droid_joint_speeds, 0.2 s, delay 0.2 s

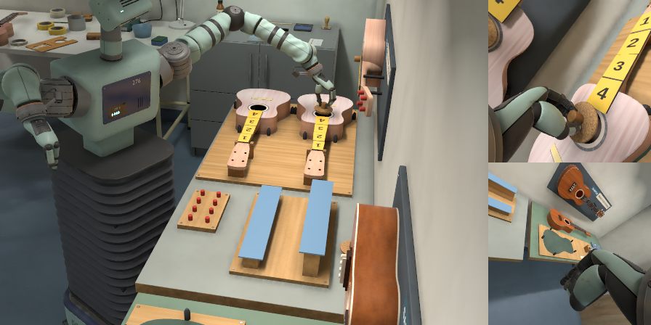R joints 108 124 -78 125 118 -88 67, 381 -433 288, 0 0 -100, 97 -25 0, 0, tips 17 37 67, 15 39 104, 5 37 62. L joints 84 115 -105 85 128 -35 -1, 408 655 106, 0 0 -100, -97 -26 0, 11, tips 13 -27 104, 20 -53 105, 5 -48 104. Torso joints 235. Base. Camera 1437 -1003 934, -57 66 -49, 76 65 2

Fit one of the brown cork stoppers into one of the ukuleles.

[0.00, 0.00, 0.00, 0.00, 0.00, 0.00, 0.00, 1.00, 0.000, 0.000, 0.000, 0.000, 0.000, 0.000, 0.000, 0.000, 0.000, -0.07, -0.07, -0.12, -0.05, 0.16, 0.20, -0.24, 1.00, 0.000, 0.000, 0.000, 0.000, 0.000, 0.000, 0.000, 0.000, 0.000, 0.000, 0.000, 0.000, 0.00]
